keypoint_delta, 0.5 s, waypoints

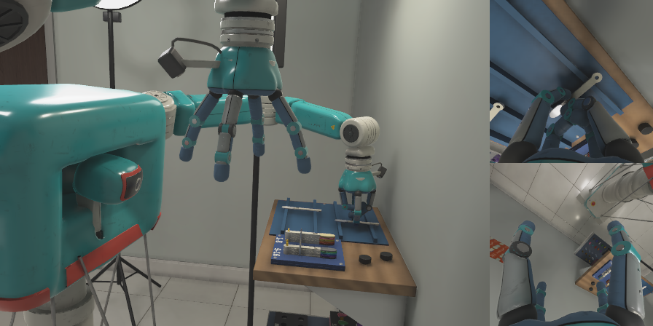R 1 98 484, 0 100 0, 29 0 96, 126, tips 0 -73 123, 72 0 123, 0 72 123, -72 0 123. L 277 337 955, 4 100 0, 98 -4 -18, 0, tips 0 -12 106, 10 0 123, 0 16 78, -10 0 122. Base. Camera 355, 1 21 98, 100 -3 0

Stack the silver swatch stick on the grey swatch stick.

R500500500 L497459496497500498497500501t500497498i495500497m500502502r505500498 B500500500
